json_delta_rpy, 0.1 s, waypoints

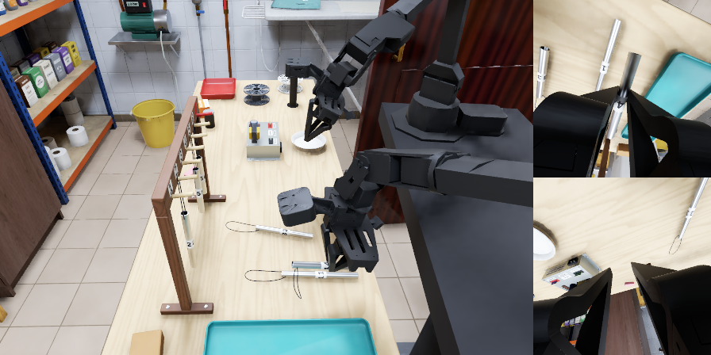R 415 -177 151, 43 1 -90, 0 100 1, 24. L 363 119 79, 18 3 -98, -22 98 -1, 11. Camera 420 500 545, 10 -79 -61, -99 -12 -1

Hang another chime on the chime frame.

{"right": {"position": {"x": 0.5, "y": 0.7, "z": 0.2}, "rotation": {"roll": 0.0, "pitch": -0.2, "yaw": 0.1}}, "left": {"position": {"x": 54.4, "y": -32.4, "z": 75.2}, "rotation": {"roll": 1.7, "pitch": -14.2, "yaw": -5.6}, "grip": 0.01}}
